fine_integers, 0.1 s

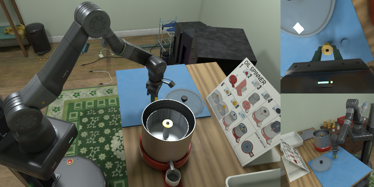R 474 420 874, 0 0 -100, -9 -100 0, 36. Base. Camera 649 -356 1688, -22 68 -70, 95 31 -1
47353,42004,87404,31370,-1387,-44,3617,0,0,0

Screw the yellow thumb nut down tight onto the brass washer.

47590,41299,91823,31375,-1388,-40,19,-8,-1,0
